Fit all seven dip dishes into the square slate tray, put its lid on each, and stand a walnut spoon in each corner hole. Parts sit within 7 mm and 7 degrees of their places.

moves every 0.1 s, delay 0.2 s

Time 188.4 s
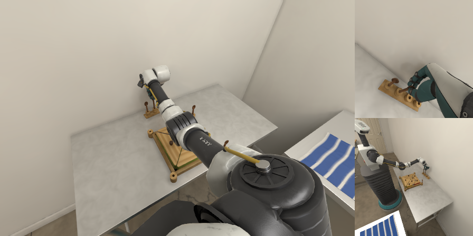C546 R466635422500600501442500581000t515537624i525552625m507554625r491540559l479539554e507596328 E460546

R500487498r499501498l500501499
hold
hold
hold
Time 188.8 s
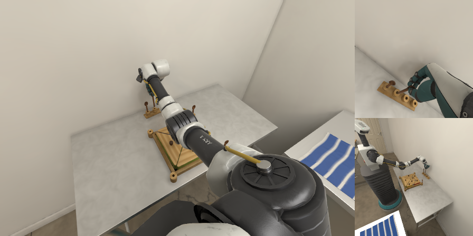C546 R466629422500600501442500581000t515538624i525552625m506554625r490541557l479541552e507595329 E460546

Rr500502499l500501499
hold
hold
R499498498
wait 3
R500496487500501500500
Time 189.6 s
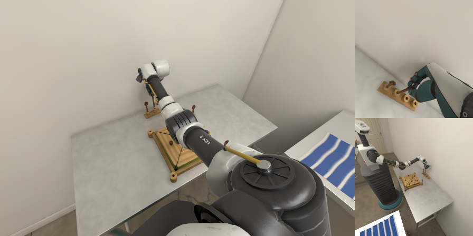C546 R466629422500600500442500581000t515538624i525552625m506554625r490543555l478542551e507595329 E460546

R500494474500502500500
R500495460501504500500
R500495453501505500500
R499498444501505500500
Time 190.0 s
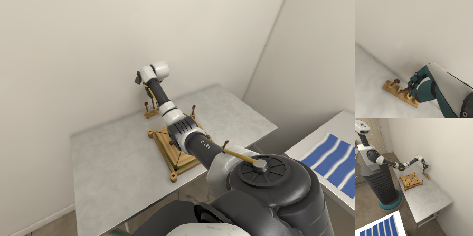C546 R466628415500600501444499583000t515538624i525552625m506554625r490543555l478542551e509600326 E460546

R498499437501506500500
R498502436500506500500
R499503440500506500500
R499505452500505500500
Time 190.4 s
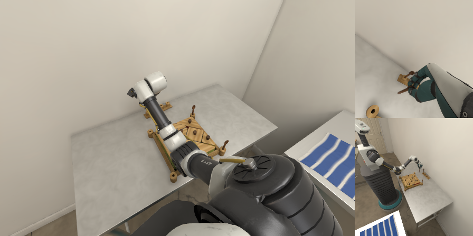C546 R465628392500600503451497587000t515538624i525552625m506554625r490543555l478542551e511617311 E460546

R499505467500503500500
R500504481
hold
hold
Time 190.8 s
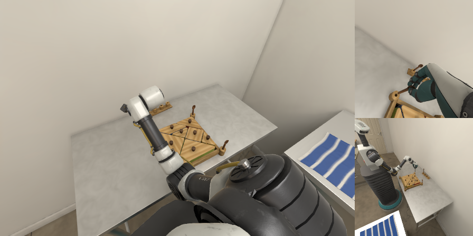C546 R465630375499600504456496590000t515538624i525552625m506554625r490543555l478542551e509626295 E460546

hold
R499499498500501500500
hold
R499501498
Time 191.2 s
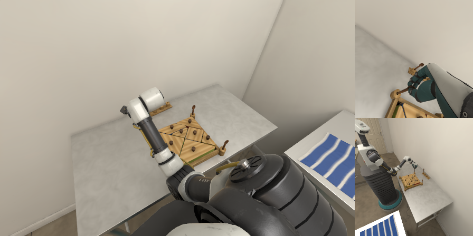C546 R465631374500600504456496590000t515538624i525552625m506554625r490543555l478542551e509627293 E460546

R500502499
R500503499
R500503499
R500503499
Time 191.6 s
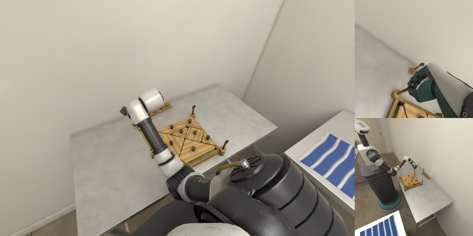C546 R465632374499600504457496590000t515538624i525552625m506554625r490543555l478542551e509627293 E460546

R500502498
hold
hold
R499499499
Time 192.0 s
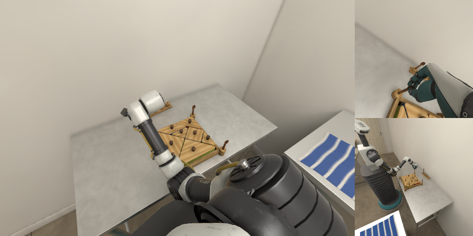C546 R465634374500600504457497590000t515538624i525552625m506554625r490543555l478542551e509627292 E460546

R499503499
R500508499
R500512499
R500512499
R500510498t502508497i498494498
